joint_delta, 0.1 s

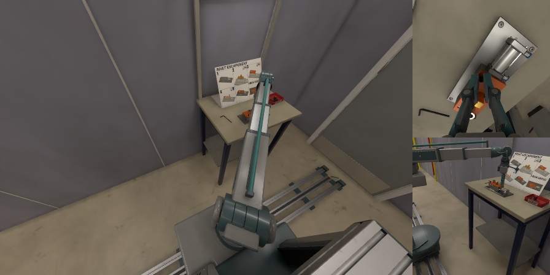R joints 44 96 165 165 0 -96 10, 615 -548 915, 0 0 -100, -81 -59 0, 8. Torso joints 573. Base. Camera 24 137 1558, 58 -27 -77, -43 -90 0

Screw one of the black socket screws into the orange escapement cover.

R500500499499500503905498 B500500500
